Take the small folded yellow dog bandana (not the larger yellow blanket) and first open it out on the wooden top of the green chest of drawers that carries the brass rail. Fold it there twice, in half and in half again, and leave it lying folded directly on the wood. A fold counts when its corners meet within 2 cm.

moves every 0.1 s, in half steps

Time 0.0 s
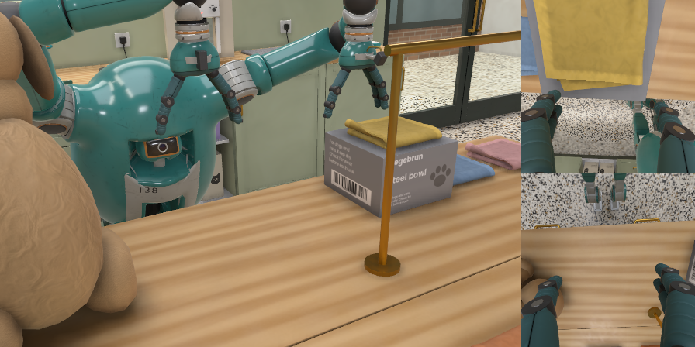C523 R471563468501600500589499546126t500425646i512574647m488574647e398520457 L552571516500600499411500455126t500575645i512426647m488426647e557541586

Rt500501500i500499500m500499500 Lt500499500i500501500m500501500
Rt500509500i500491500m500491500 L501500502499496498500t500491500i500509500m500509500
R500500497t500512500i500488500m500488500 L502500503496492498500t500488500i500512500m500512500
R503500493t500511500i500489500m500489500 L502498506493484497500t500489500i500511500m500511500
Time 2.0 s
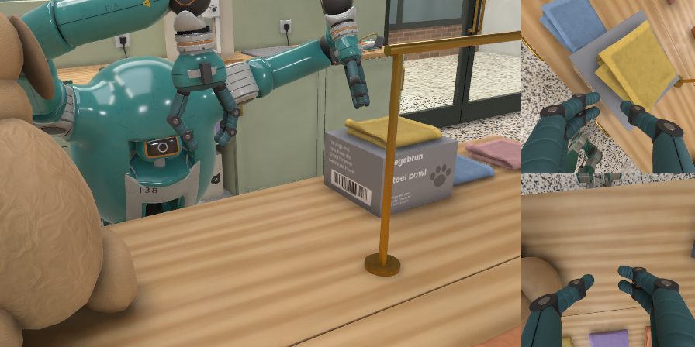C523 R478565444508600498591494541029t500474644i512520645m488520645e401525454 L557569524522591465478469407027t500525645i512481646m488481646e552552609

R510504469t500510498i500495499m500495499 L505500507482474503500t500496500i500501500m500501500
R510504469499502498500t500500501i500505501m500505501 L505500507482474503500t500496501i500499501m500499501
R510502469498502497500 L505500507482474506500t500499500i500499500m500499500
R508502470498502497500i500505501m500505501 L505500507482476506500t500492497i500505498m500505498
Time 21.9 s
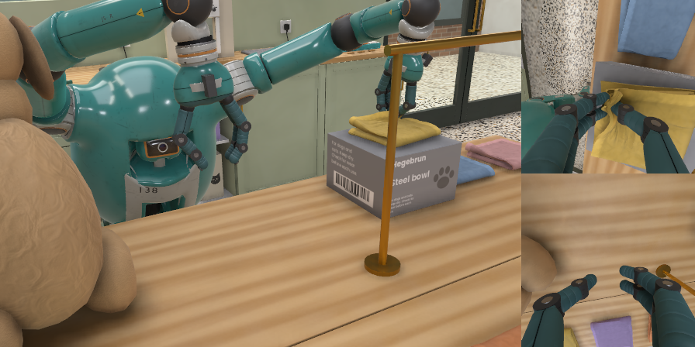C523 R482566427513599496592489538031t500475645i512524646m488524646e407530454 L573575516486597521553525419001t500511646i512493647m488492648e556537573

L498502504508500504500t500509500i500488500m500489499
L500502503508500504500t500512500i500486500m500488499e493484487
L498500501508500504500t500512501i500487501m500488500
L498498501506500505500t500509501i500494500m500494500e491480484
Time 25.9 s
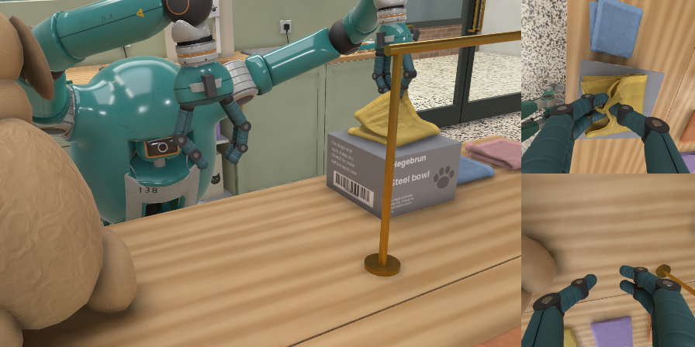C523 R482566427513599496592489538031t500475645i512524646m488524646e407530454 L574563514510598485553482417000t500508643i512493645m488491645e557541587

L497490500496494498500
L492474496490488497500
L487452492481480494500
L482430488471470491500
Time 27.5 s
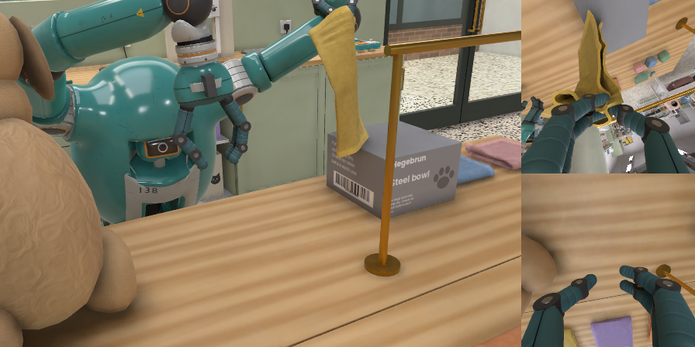C523 R482566427513599496592489538031t500475645i512524646m488524646e407530454 L539520494533572439594470515000t500508643i512494644m488491645e552529575

L446542470489486515500
L454550474495496511500
L458558476
L460562479501502504500
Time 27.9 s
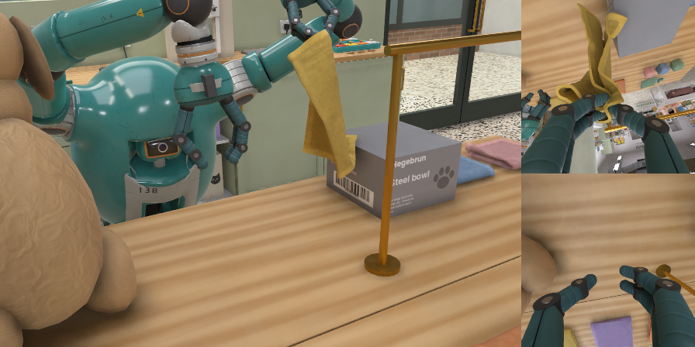C523 R482566427513599496592489538031t500475645i512524646m488524646e407530454 L528530488530571437595478522000t500508643i512494644m488491645e553529571

L467554482
L475542486500500503500
L487526492500500503500
L496508498
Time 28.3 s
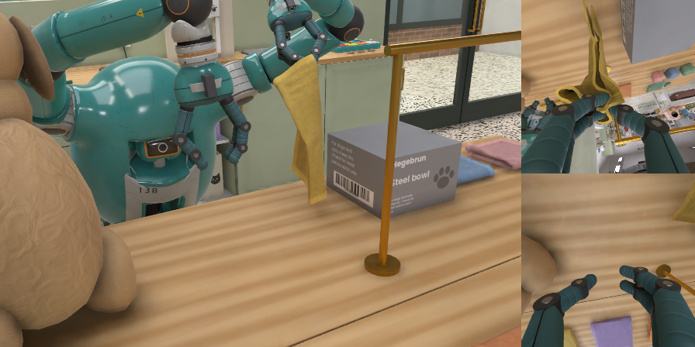C523 R482566427513599496592489538031t500475645i512524646m488524646e407530454 L522540485529572437596480521000t500508643i512494644m488491645e553531569

L500500500
hold
L500500500
hold
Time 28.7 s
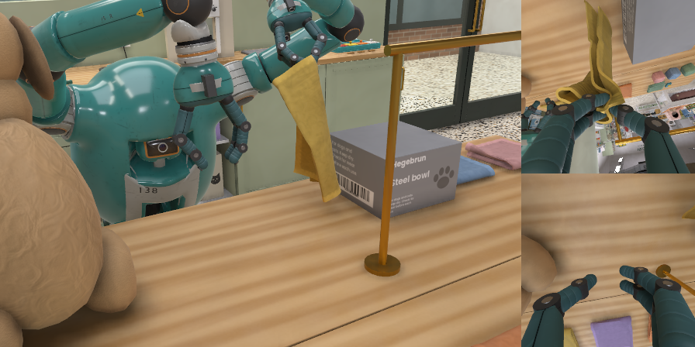C523 R482566427513599496592489538031t500475645i512524646m488524646e407530454 L522540485528572437596481521000t500508643i512494644m488491645e553531569

hold
hold
hold
hold
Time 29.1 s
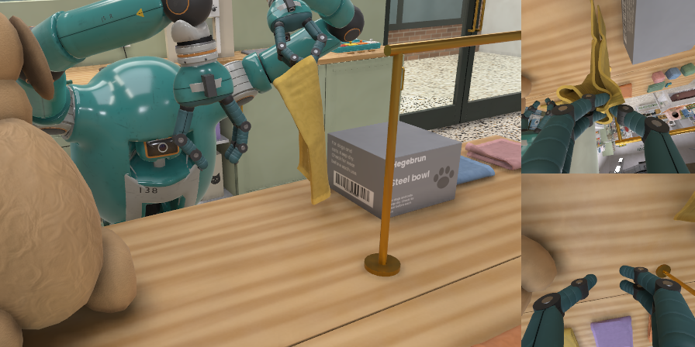C523 R482566427513599496592489538031t500475645i512524646m488524646e407530454 L522540485528572437596481521000t500508643i512494644m488491645e553531569

hold
hold
hold
hold
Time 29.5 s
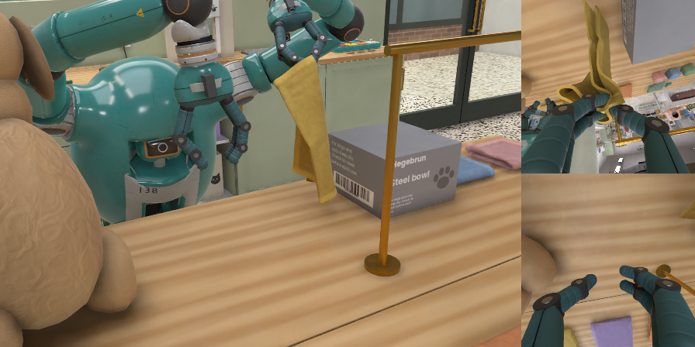C523 R482566427513599496592489538031t500475645i512524646m488524646e407530454 L522540485528572437596481521000t500508643i512494644m488491645e553531569

hold
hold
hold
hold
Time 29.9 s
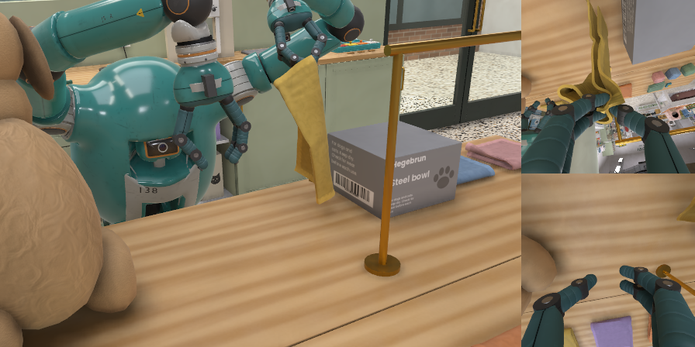C523 R482566427513599496592489538031t500475645i512524646m488524646e407530454 L522540485528572437596481521000t500508643i512494644m488491645e553531569

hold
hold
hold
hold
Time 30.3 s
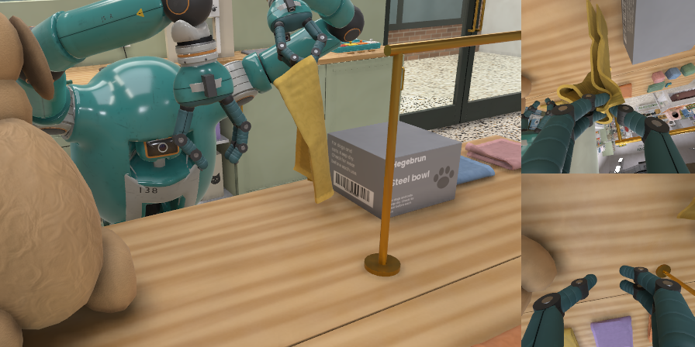C523 R482566427513599496592489538031t500475645i512524646m488524646e407530454 L522540485528572437596481521000t500508643i512494644m488491645e553531569

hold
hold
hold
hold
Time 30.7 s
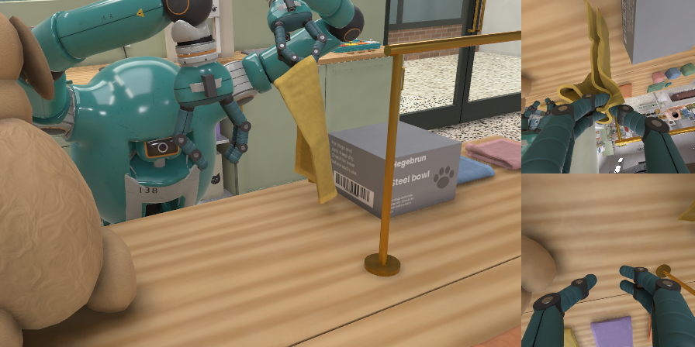C523 R482566427513599496592489538031t500475645i512524646m488524646e407530454 L522540485528572437596481521000t500508643i512494644m488491645e553531569

L489510495498498504500
L477524489497496507500
L464538484494494509500
L453552479495494511500
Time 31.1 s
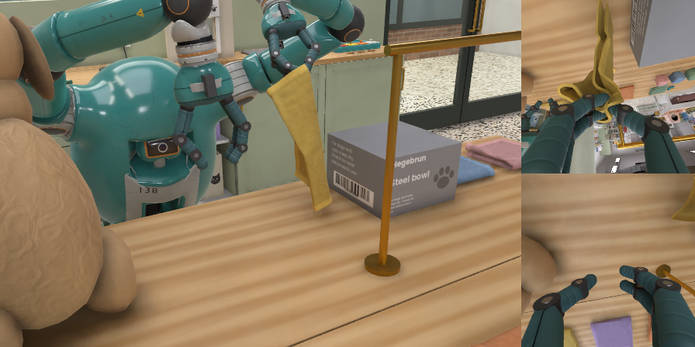C523 R482566427513599496592489538031t500475645i512524646m488524646e407530454 L517545482527572436596485524000t500508643i512494644m488491645e553531567

L448566476500500507500e494496465
L445574475506508501500e493496459
L445578475507512500500e492500451
L445580475507514500500
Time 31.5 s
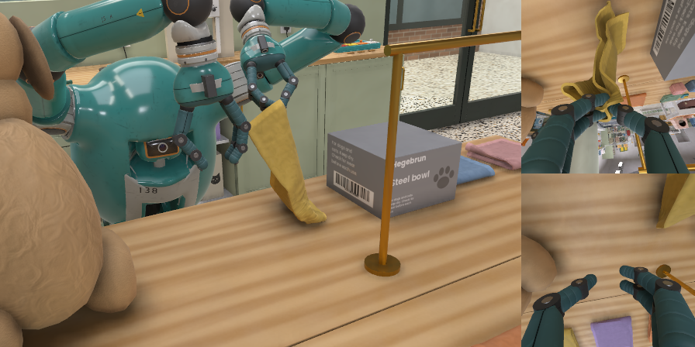C523 R482566427513599496592490538031t500475645i512524646m488524646e407530454 L505561477523574437597487520000t500508643i512494644m488491645e552530557

L445580475507514500500
L445580475509514499500
L444578474508516497500
L444576474506516498500e478516432
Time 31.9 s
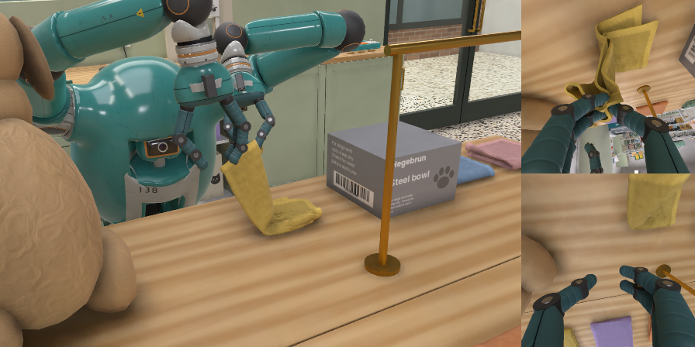C523 R482566427513599496592489538031t500475645i512524646m488524646e407530454 L493579471517578440598484508000t500508643i512494644m488491645e549534542

L440572471509516499500e470514428
L433566469512516499500m500517492e463518421
L431562466512516499500e459522421
L430560464510518497500e453524423
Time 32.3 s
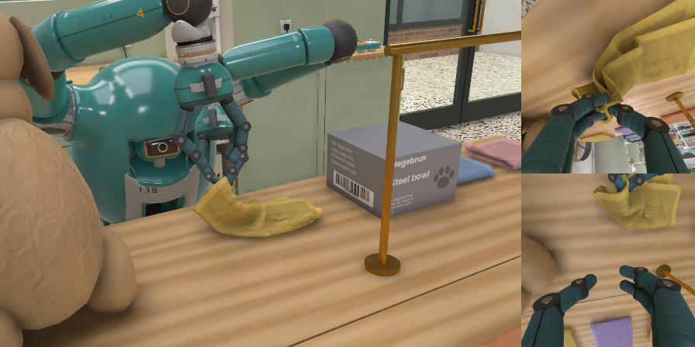C523 R482566427513599496592490538031t500475645i512524646m488524646e407530454 L478594465512582444598483495000t500508643i512494644m488492645e541537525

L432558467510518497500e450524430
L437552471510516497500
L454538477509512499500
L470524485506508501500
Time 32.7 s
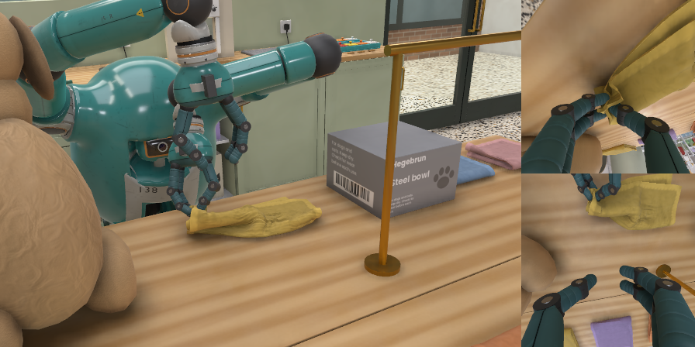C523 R482566427513599496592489538031t500475645i512524646m488524646e407530454 L465606458507586450597482482000t500508643i512494645m488492645e530543512

L485512493
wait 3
Li500515493m500516493
Lt500489494i500507496m500508496
Lt500504500i500494500m500495500
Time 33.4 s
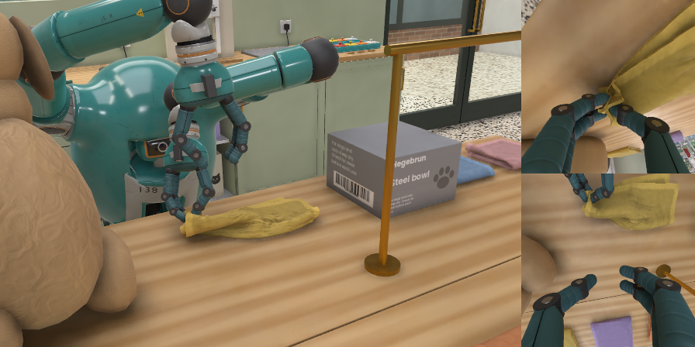C523 R482566427513599496592489538031t500475645i512524646m488524646e407530454 L463607458506587451597482481000t500509643i512493645m488492645e529544511

Lt500512502i500487502m500488502
Lt500514502i500486502m500488501
Lt500513502i500489502m500489501
Lt500505501i500496501m500496501
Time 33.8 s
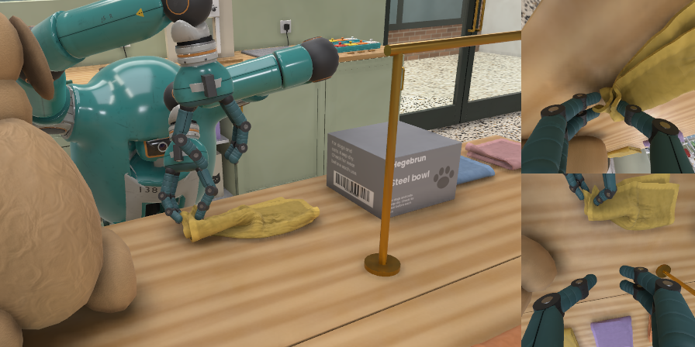C523 R482566427513599496592489538031t500475645i512524646m488524646e407530454 L463607458506587451596482481024t500521645i512480646m488480646e529544511

Lt500500501
Lt500498500i500501500m500501500
Lt500494498i500505498m500505498
Lt500492497i500508498m500507498
Lt500495498i500505499m500505499
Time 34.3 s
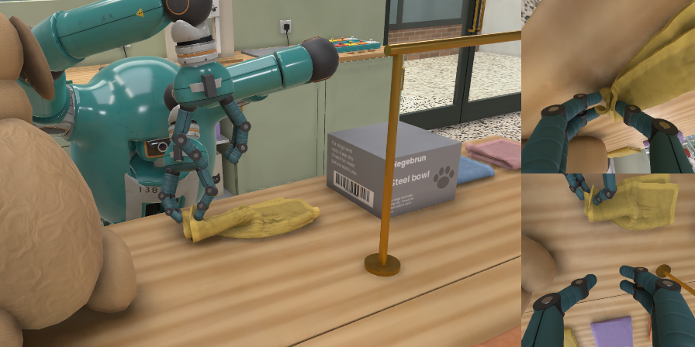C523 R482566427513599496592489538031t500475645i512524646m488524646e407530454 L463607458506587451596482481016t500517644i512484645m488483645e529544511

Lt500499500i500502500m500501500
hold
Li500499501
Lt500502501m500499501
L500496503502502499500i500499501
L497486507505506497500t500503501i500497500m500497501
L495472513509510496500t500506501i500494500m500495500
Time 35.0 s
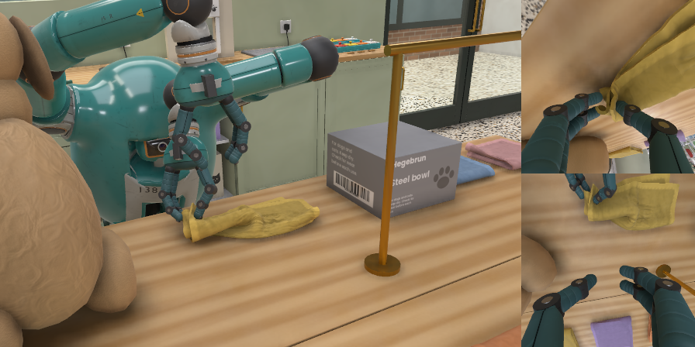C523 R482566427513599496592489538031t500475645i512524646m488524646e407530453 L463607458506587451596482479018t500518645i512484646m488482646e529543511

L490454524515516494500t500507501i500492500m500494500
L488446528517520493500
L491456521514518495500
L495472513509512496500
